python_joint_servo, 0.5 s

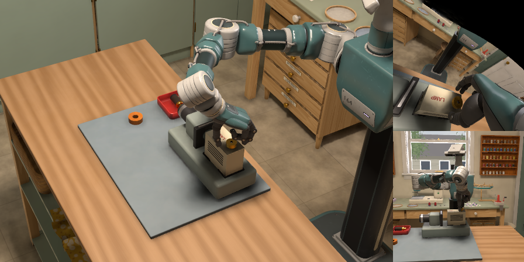R joints 98 24 -85 73 131 -112 -104, 495 -43 170, 0 0 -100, -96 28 0, 52, tips 15 13 125, 24 81 125, 6 81 125, -10 40 66, -22 39 60. Torso joints 585. Base. Camera 1270 984 1304, -41 -64 -65, -85 52 3
arm.servo_j([1.711, 0.417, -1.490, 1.270, 2.287, -1.951, -1.811])
arm.gripper.move(0.052)
arm.move_thumb(0.015, 0.013, 0.125)
arm.move_index(0.024, 0.081, 0.125)
arm.move_middle(0.006, 0.081, 0.125)
arm.move_ring(-0.010, 0.040, 0.066)
arm.move_little(-0.022, 0.039, 0.060)
torso.move(0.585)
base.move(0.000, 0.000, 0.000)

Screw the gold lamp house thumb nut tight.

arm.servo_j([1.709, 0.406, -1.490, 1.258, 2.284, -1.952, -1.812])
arm.gripper.move(0.019)
arm.move_thumb(0.015, 0.030, 0.125)
arm.move_index(0.024, 0.063, 0.125)
arm.move_middle(0.006, 0.063, 0.125)
arm.move_ring(-0.010, 0.041, 0.066)
arm.move_little(-0.021, 0.039, 0.059)
